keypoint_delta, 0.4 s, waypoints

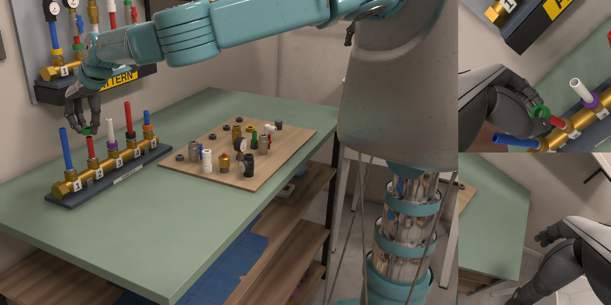R 420 268 1367, 0 100 0, -64 0 77, 96, tips 15 -12 123, 21 106 124, 4 106 125. L -342 376 952, 0 100 0, 86 0 -51, 20, tips 15 -28 125, 21 -64 125, 4 -63 126. Base. Camera 529, 0 42 91, 100 1 0

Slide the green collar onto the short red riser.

R500500500 L502511498486501511511500496t501486496i499509497m500505498 B500500500
